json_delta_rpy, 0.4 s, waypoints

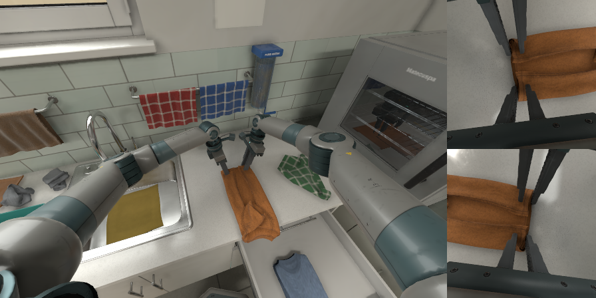R 719 -19 927, -18 20 -96, 90 42 -8, 21. L 676 76 928, 1 -28 -96, -91 -39 11, 20. Base. Head 8 45. Camera 138 12 1627, 70 10 -71, 14 -99 0

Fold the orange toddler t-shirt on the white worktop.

{"right": {"position": {"x": -7.7, "y": -3.2, "z": -3.1}, "rotation": {"roll": 0.2, "pitch": 0.0, "yaw": -0.1}, "grip": 0.08}, "left": {"position": {"x": -5.7, "y": -3.9, "z": -2.5}, "rotation": {"roll": 0.0, "pitch": -0.3, "yaw": -0.2}, "grip": 0.08}, "base": {"forward": -0.4, "left": -0.2, "turn_left": 0.0}}
